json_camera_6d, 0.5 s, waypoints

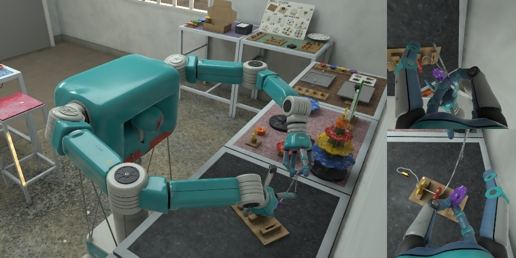R 224 226 971, 42 36 83, 25 84 -49, 0, tips 0 -5 122, 76 0 121, 0 8 122, -75 0 122. L 325 140 1014, -3 99 -16, 100 2 -3, 0, tips 0 4 112, 75 0 121, 0 -4 113, -75 0 122. Base. Camera 817, 3 -85 -53
{"right": {"position": [0.224, 0.226, 0.971], "rotation": [0.871, -0.415, -0.262, 0.252, 0.836, -0.487], "gripper": 0.000, "thumb": [0.000, -0.005, 0.122], "index": [0.076, 0.000, 0.121], "middle": [0.000, 0.008, 0.122], "ring": [-0.075, 0.000, 0.122]}, "left": {"position": [0.325, 0.140, 1.014], "rotation": [0.029, 0.165, 0.986, 0.999, 0.020, -0.033], "gripper": 0.000, "thumb": [0.000, 0.004, 0.112], "index": [0.075, 0.000, 0.121], "middle": [0.000, -0.004, 0.113], "ring": [-0.075, 0.000, 0.122]}, "base": [0.000, 0.000, 0.000]}

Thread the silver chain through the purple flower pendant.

{"right": {"position": [0.222, 0.222, 0.977], "rotation": [0.866, -0.192, -0.462, 0.102, 0.972, -0.213], "gripper": 0.001, "thumb": [0.000, 0.009, 0.113], "index": [0.076, 0.000, 0.121], "middle": [0.000, -0.012, 0.108], "ring": [-0.075, 0.000, 0.122]}, "left": {"position": [0.312, 0.123, 1.004], "rotation": [0.160, 0.107, 0.981, 0.978, 0.118, -0.173], "gripper": 0.000, "thumb": [0.000, -0.004, 0.106], "index": [0.076, 0.000, 0.121], "middle": [0.000, 0.007, 0.105], "ring": [-0.075, 0.000, 0.122]}, "base": [-0.001, 0.000, 0.000]}
